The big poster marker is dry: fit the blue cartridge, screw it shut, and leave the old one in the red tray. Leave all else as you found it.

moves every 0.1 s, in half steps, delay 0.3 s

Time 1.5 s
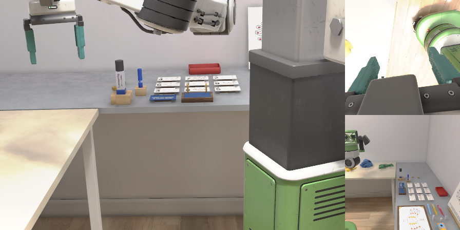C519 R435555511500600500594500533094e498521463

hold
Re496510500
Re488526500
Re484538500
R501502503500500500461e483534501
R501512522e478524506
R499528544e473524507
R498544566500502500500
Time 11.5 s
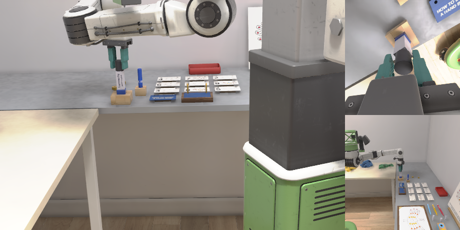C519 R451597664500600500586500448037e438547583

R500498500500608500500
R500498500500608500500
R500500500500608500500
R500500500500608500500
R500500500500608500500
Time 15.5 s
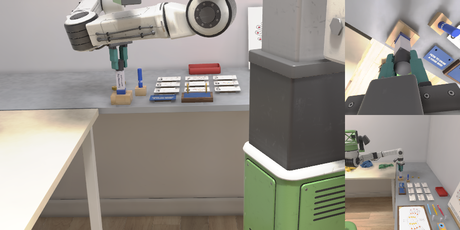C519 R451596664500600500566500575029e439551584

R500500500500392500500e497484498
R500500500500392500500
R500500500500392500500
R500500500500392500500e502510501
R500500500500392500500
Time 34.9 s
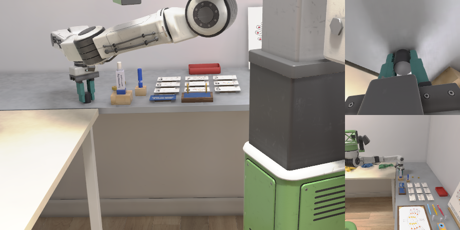C519 R419627667500600500578500563029e443562589

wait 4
R500498500
hold
hold
R501498498
hold
R500486500
R500464500
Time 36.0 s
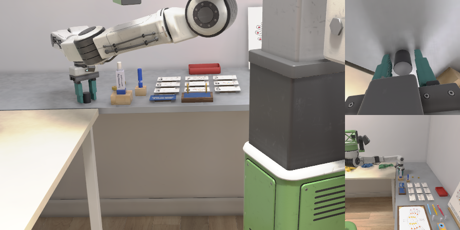C519 R419627667500600500578500563044e443562589

R500434500502502504500
R500412500506508506500
R498398503512518507496
R497396505517528510500e477456461
R500398504522534513500e476460451
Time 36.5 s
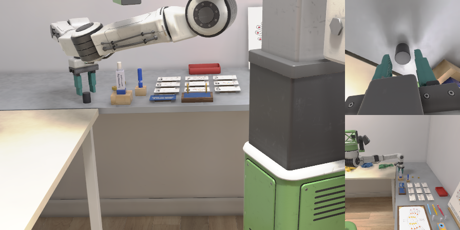C519 R419617667499600501578500562044e442559587

R508408502525538513500e479474446
R517424499528540512500
R526442495531542511500
R534464490531542507500
R542478488530540504500
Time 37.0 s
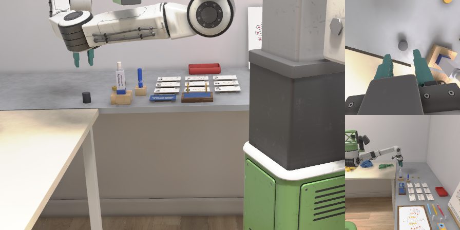C519 R419591668491597521593500538040e436549577

R549490485531540502500
R552498482532542501500e510562436
R555504482532542498500e517568440
R559506479531542495500e524574449
R559506479530540492500e529578455
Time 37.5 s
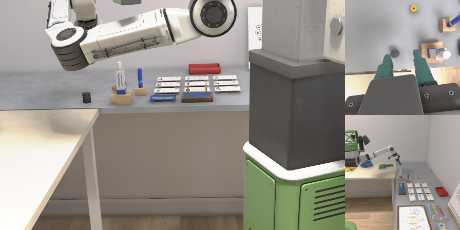C519 R430584665500587550600500501040e435558559

R554504479528538491500
R548504482524532491500
R536504487519524492500
R521502492510514494500
R509500496504506498500
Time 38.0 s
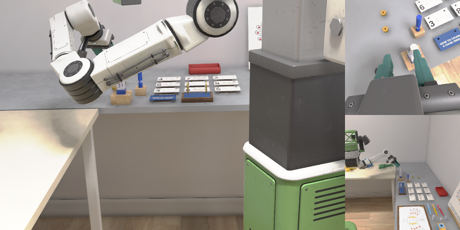C519 R445585660525570567594500465040e441577546

hold
R500500500
hold
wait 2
R507516516500500500494
R513532529
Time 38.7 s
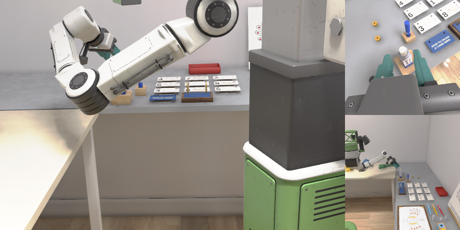C519 R449586658533564569590500457040e445584545

R517538534
R513532529
R508520519
R503506507
hold
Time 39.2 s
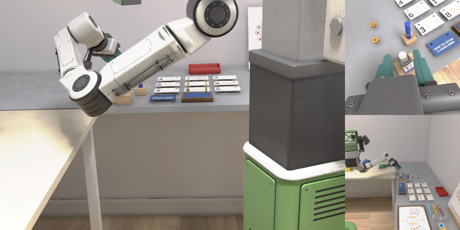C519 R451592664533564569590500457035e446586548

R501500498500500500466
hold
hold
hold
hold
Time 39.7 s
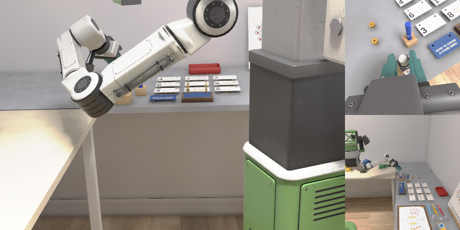C519 R452594665533564569590500457021e447587550

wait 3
R500494500e494486499
R500484500e494476499
R500468500e498468499
R502454501e499460502
R500446500e498454503
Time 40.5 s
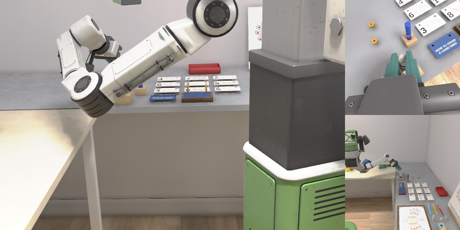C519 R452593665533564569590500457014e446587549

R500450500e499454502
R500454500e499454502
R500460500e500458500
R500460500e500460500
R500460500e500460500
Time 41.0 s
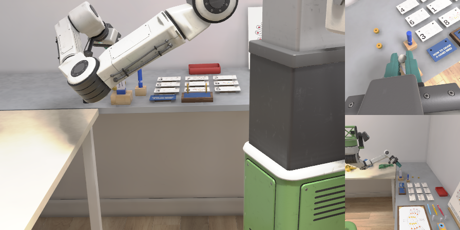C519 R452582665533564569590500457014e446576550

R501460498e500460500
R501466498e503464499
R500480500e505474499
hold
hold
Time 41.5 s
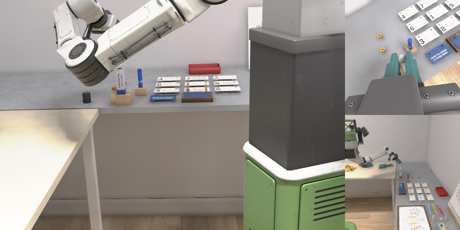C519 R452571665533564569590500457014e445565549

hold
hold
hold
hold
B503499500
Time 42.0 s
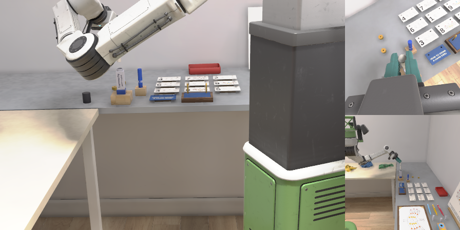C519 R452569665533564569590500457014e446562549

B508497500
R502500501 B514494500
B519492500
B523490500
B528489499
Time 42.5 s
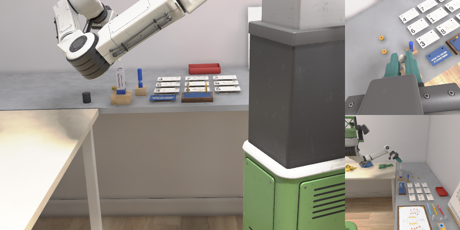C519 R452569668533564569590500457014e446562551

B532487499
B535486500
B537485500
B539484499
B540483499
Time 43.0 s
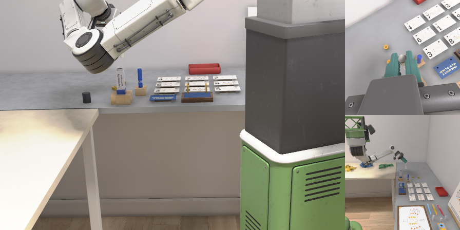C519 R453569684533564569590500457014e447562566

R500498500 B540484500
B538485500
B536485499
B534485499
B532487500
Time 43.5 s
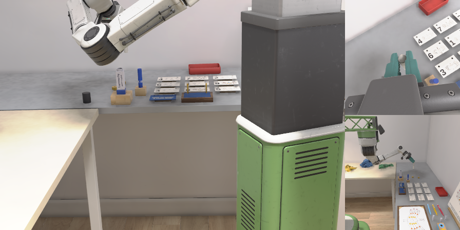C519 R454569708533564569590500456014e448562589

B528489500
B523491500
B517493500
B512495499
B507497499
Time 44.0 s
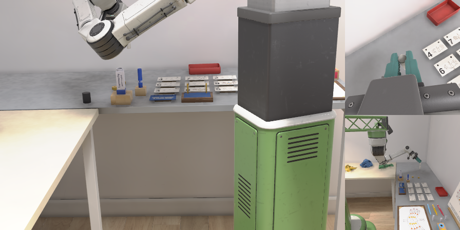C519 R456569727534564569590500456014e450561609

hold
hold
hold
hold
R505504503496494502500
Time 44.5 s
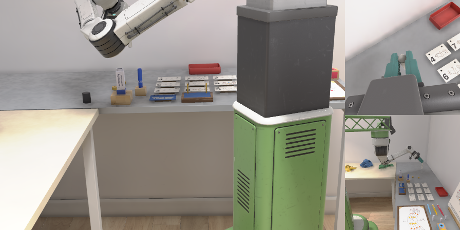C519 R457569732534564569590500456014e450561616

R510508506491486504500
R520514510485476505500
R527520514480468507500
R535524516475462506500
R538528518471458506500
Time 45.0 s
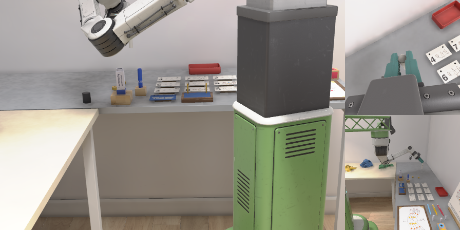C519 R458570733528568568593500463014e450561616

R540528519470456503500
R541526517471454501500
R542526516470454499500
R543526514469456498500e507470593
R545526515471456494500e516476594
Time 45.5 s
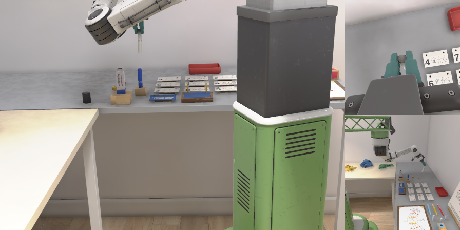C519 R467577737502583555600499498014e446553627

R545524515472454493500e526486590
R547524514472454488500e533494585
R547526514473454486500
R549526515474456485500
R552524515475456483500e538496565
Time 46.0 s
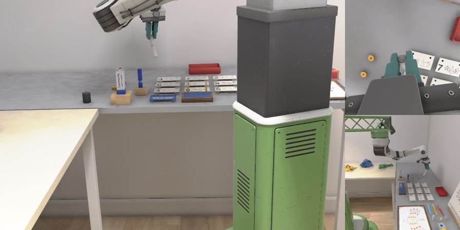C519 R479584741488595529592500539014e449548650

R552524515479456481500e532488556
R551522516480456479500e533498546
R553522517481456477500
R556524519484456476500
R555524521485454475500
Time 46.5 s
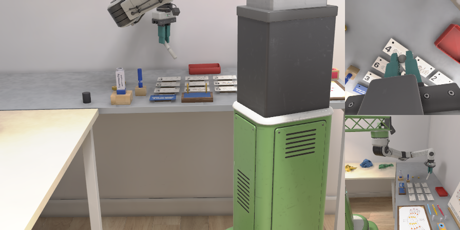C519 R492591745497600503569500573014e459547668

R555522521488454474500
R554520523491456472500
R556520524494456471500
R555520526494456471500
R555520526497456470500e523536493
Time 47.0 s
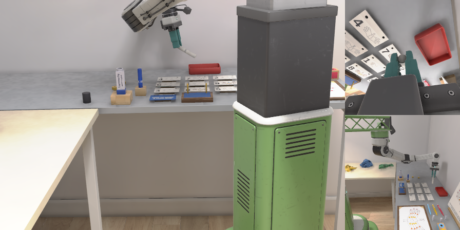C519 R507597751522597492533500594014e470552677

R552518526500458472500
R546516525502460473500
R535512519502470480500
R525508513503480488500
R515504509502486492500e515524490
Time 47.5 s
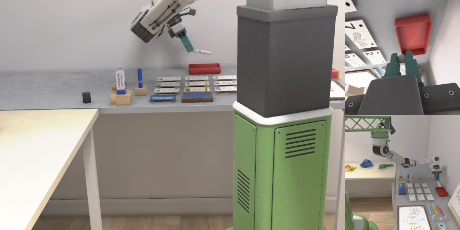C519 R521602758548588503494500600014e477562676

R513506505502490492500
hold
R502500501
hold
hold
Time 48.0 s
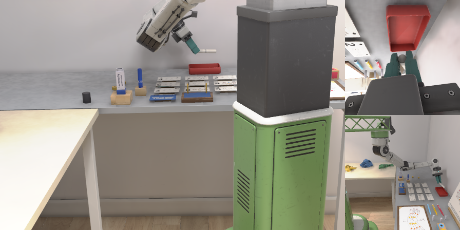C519 R526604760556582512479500598014e482570673

hold
R502518508500498500500
R503538518
R506556522
R504564521
R503562511
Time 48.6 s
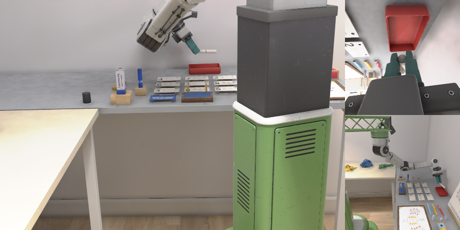C519 R526606761556582513478500598014e482570673

R502550504
R500536500
R500526500500500500511
R500514500
R500504500
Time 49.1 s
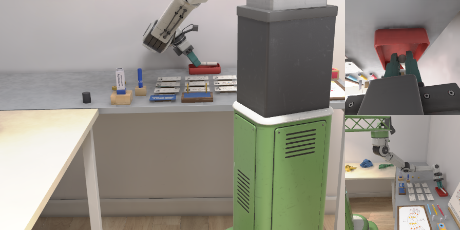C519 R527621765556582513478500597014e488572675

hold
hold
hold
hold
hold
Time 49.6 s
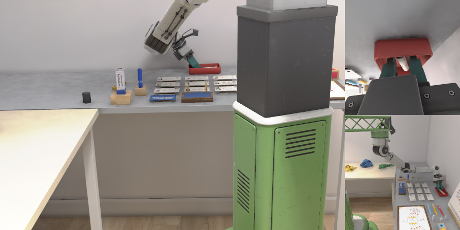C519 R527624765556582513478500598025e489572675

R497474498
R494446499e479486499
R489420498e471478501
R486408492499500502500
R474406477499496506500
R464414460498492508514
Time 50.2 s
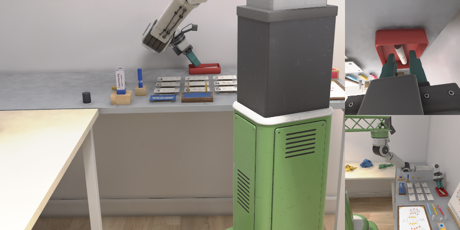C519 R526617765556582513478500597025e487571675

R451436441496488511500
R445458425494486515500e455508443
R438476416492484516500e456514434
R437484411491482518500e462516431
R437486411491482518500e458506430
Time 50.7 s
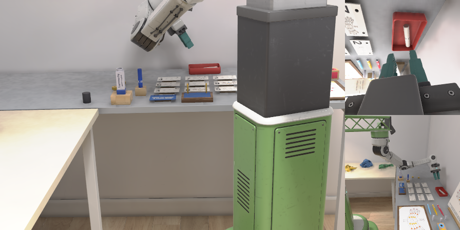C519 R517596755548586515471499596031e477569670

R437486411491482518500e440480429
R435486410490484517500e426458425
R435486410489484519500e421442425
R435486410490482517500e431440424
R436486408488482516500e439438422
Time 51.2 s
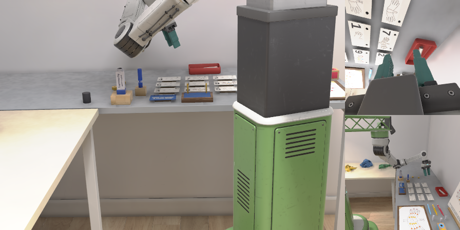C519 R500592732531594516455499590039e465570651

R436486408486482515500e452444425
R436486408486482515500e456438425
R436486408486482515500e463440425
R436488408486482515500e467432422
R443506417487484513500e480450425
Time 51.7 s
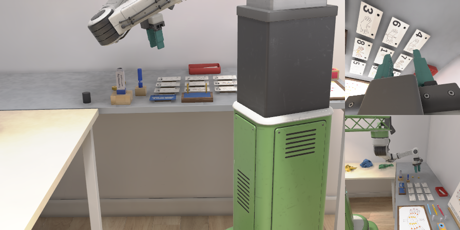C519 R483588709513599510442499581039e448555631

R450528428488486512500
R469544454491492507500
R488546481
R498530496499500502500
hold
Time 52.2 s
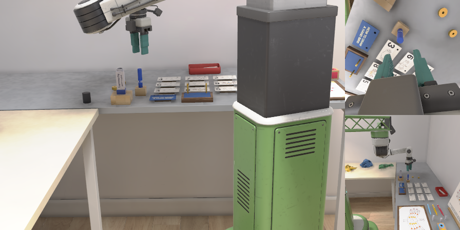C519 R468590687500600501430500572039e441543611

hold
hold
R500516500500500500492
R500532500
R500544500e508516495
R498544499
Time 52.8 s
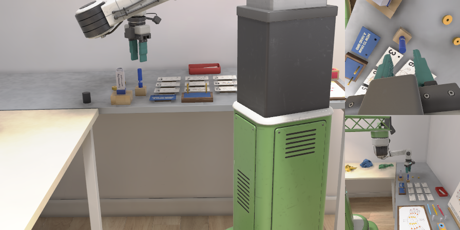C519 R468595686499600500430500572039e443546608

R501538498
R501530498
R500518500
hold
hold
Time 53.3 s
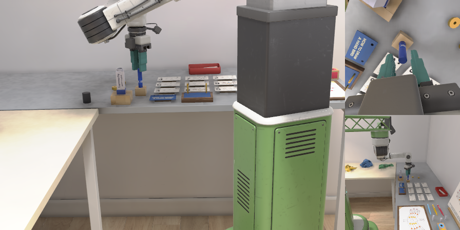C519 R468605686499600500430500572031e445550607

R500498500500500500468
hold
hold
hold
hold
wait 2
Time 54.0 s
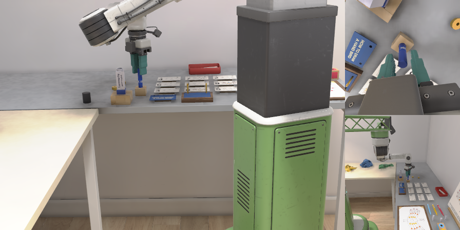C519 R467608686500600500430500572031e445551606

hold
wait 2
R500476500
R500452500
R500436500e484466507
R500428500e482460510
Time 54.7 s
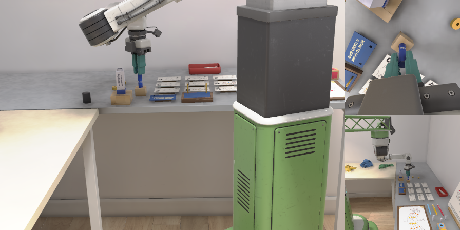C519 R467608686500600500430500572014e445551606

R500414500e481454512
R499404497e478436513
R494402490500498500500e475410499
R484412476500494500500e478392478
R467438454500486500500e493422445
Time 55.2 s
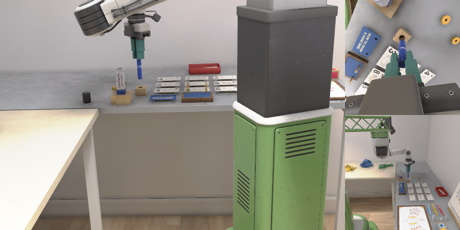C519 R467591686499600500430500572014e441543608

R451468434498482499500e509464419
R445490425499480497500
R445502428500480500500
R458512445500484500500
R475516464499490502500
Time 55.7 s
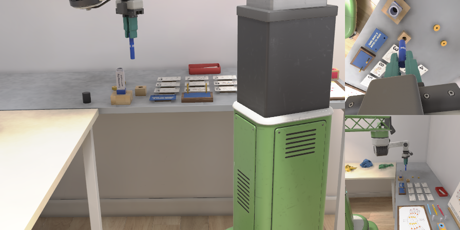C519 R461572677499600500424500565014e438523598

R487512483
hold
hold
hold
R500510500
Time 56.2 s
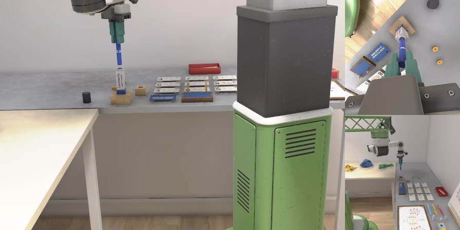C519 R452574664499600500417499556014e443525583

R500522500
R501528498
R501532498
R500542500e505518496
R500554500e507524497
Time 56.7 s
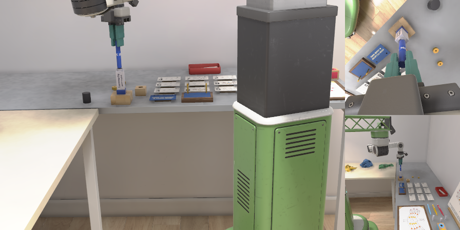C519 R451577664499600500417500556014e444527583

R500558500e509530493
R500556500e509532496
R502544501e507524500
R500530500500500500515
R500516500
